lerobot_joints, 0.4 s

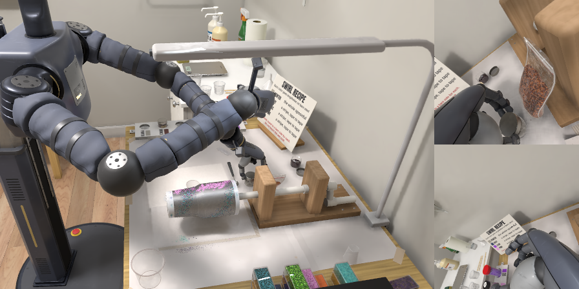R joints 76 43 -65 82 119 -45 54, 634 -71 359, -22 95 -21, 94 15 -31, 35, tips 16 12 125, 15 81 126, 6 43 74, -10 40 66, -21 39 60. L joints 72 -6 -92 50 -141 70 -98, 662 -66 40, 0 0 -100, -97 -23 0, 34, tips 15 -20 124, 24 -69 125, 6 -69 125, -10 -42 56, -22 -41 51. Torso joints 662. Base. Camera 458 -1023 811, 7 83 -56, 100 -6 3
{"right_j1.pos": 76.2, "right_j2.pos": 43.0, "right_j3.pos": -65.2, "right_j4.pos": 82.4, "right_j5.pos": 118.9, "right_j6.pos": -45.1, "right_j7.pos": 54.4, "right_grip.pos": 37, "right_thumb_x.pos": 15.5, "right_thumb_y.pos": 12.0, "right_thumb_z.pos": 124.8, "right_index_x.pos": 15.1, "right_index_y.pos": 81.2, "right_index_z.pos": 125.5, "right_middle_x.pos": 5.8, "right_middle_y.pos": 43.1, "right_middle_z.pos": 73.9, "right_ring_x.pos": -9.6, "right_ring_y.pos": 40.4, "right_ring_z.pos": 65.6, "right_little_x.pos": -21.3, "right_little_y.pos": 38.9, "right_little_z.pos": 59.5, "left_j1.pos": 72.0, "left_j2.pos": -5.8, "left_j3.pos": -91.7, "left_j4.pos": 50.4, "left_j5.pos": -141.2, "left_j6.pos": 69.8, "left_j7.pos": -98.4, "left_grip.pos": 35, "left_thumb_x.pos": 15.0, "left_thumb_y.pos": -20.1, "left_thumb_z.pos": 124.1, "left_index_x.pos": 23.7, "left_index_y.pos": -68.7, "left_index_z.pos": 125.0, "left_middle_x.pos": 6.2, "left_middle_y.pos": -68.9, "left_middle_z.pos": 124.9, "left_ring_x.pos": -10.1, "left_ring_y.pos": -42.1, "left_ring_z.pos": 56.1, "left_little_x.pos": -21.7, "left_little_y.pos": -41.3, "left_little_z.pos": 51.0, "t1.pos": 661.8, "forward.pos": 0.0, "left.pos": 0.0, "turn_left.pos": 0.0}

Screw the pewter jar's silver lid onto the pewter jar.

{"right_j1.pos": 76.2, "right_j2.pos": 43.0, "right_j3.pos": -65.2, "right_j4.pos": 82.4, "right_j5.pos": 118.9, "right_j6.pos": -45.1, "right_j7.pos": 54.4, "right_grip.pos": 36, "right_thumb_x.pos": 15.5, "right_thumb_y.pos": 12.1, "right_thumb_z.pos": 124.8, "right_index_x.pos": 15.1, "right_index_y.pos": 81.0, "right_index_z.pos": 125.5, "right_middle_x.pos": 5.7, "right_middle_y.pos": 43.1, "right_middle_z.pos": 74.0, "right_ring_x.pos": -9.6, "right_ring_y.pos": 40.5, "right_ring_z.pos": 65.3, "right_little_x.pos": -21.5, "right_little_y.pos": 38.9, "right_little_z.pos": 60.0, "left_j1.pos": 72.2, "left_j2.pos": -5.7, "left_j3.pos": -91.7, "left_j4.pos": 50.7, "left_j5.pos": -141.0, "left_j6.pos": 70.1, "left_j7.pos": -98.4, "left_grip.pos": 20, "left_thumb_x.pos": 16.7, "left_thumb_y.pos": -44.6, "left_thumb_z.pos": 117.6, "left_index_x.pos": 22.2, "left_index_y.pos": -57.1, "left_index_z.pos": 123.0, "left_middle_x.pos": 5.7, "left_middle_y.pos": -58.3, "left_middle_z.pos": 121.8, "left_ring_x.pos": -10.2, "left_ring_y.pos": -42.8, "left_ring_z.pos": 56.0, "left_little_x.pos": -21.0, "left_little_y.pos": -40.4, "left_little_z.pos": 51.7, "t1.pos": 661.7, "forward.pos": 0.0, "left.pos": 0.0, "turn_left.pos": 0.0}
